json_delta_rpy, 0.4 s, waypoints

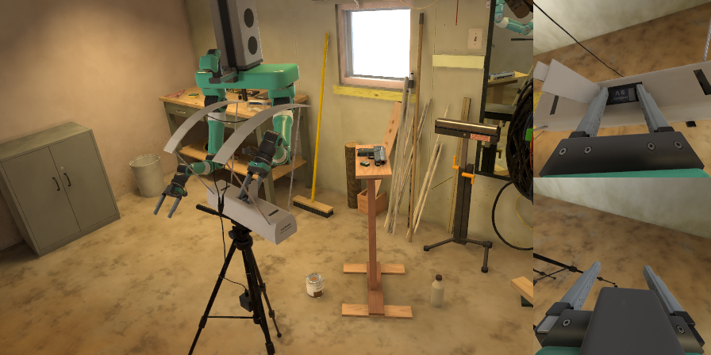R 534 -200 949, 84 0 -54, 0 -100 0, 80. L 596 340 1159, 73 -15 -67, -32 -93 -15, 53. Base. Camera 1672 1160 1878, -75 -50 -43, -50 86 -13

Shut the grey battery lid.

{"right": {"position": {"x": 0.4, "y": 0.2, "z": -1.0}}, "left": {"position": {"x": 0.5, "y": 7.2, "z": 0.0}, "rotation": {"roll": 0.4, "pitch": -0.2, "yaw": -0.2}, "grip": 0.45}, "base": {"forward": 0.0, "left": -0.1, "turn_left": 0.0}}
